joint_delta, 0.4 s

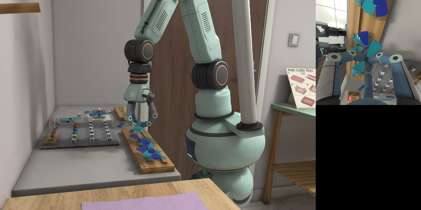R joints -33 7 131 -11 34 52, 271 188 74, 0 0 -100, 98 -18 0, 7, tips 0 -19 132, 7 4 133, -7 4 133. Torso joints 177. Base. Camera 333 1022 314, -15 -97 -19, -99 14 4

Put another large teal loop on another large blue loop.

R491516498495485518493t500501500i499499499m501499499 B500500500
